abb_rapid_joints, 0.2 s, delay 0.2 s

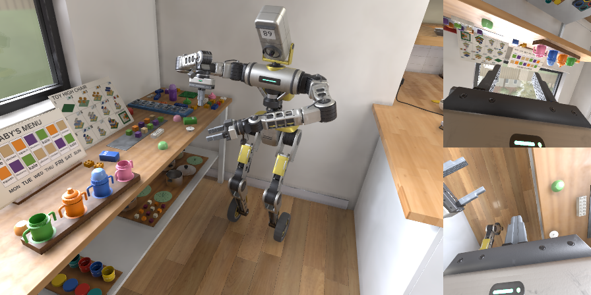R joints 99 55 -76 114 95 -100 50, 420 -218 264, 19 4 -98, 16 -99 0, 0. L joints 87 25 -106 95 15 -8 -107, 525 -96 173, 43 -84 -33, 89 45 0, 67. Torso joints 391. Base. Camera 1495 493 734, -77 -42 -48, -50 87 4
T_ROB_R: MoveAbsJ [98.8,55.4,-75.9,113.7,95.1,-100.1,49.7], vmax, fine, tool0;
T_ROB_R: g_MoveTo 0.0;
T_ROB_L: MoveAbsJ [87.2,25.2,-105.9,95.0,14.7,-7.6,-106.6], vmax, fine, tool0;
T_ROB_L: g_MoveTo 66.7;
Set_torso [390.7];
Set_base [0.0,0.0,0.0];

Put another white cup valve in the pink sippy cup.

T_ROB_R: MoveAbsJ [98.7,55.4,-75.9,113.5,95.1,-100.1,49.5], vmax, fine, tool0;
T_ROB_R: g_MoveTo 0.3;
T_ROB_L: MoveAbsJ [87.2,25.1,-106.0,94.8,14.8,-7.5,-106.6], vmax, fine, tool0;
Set_base [9.8,-0.1,-4.9];
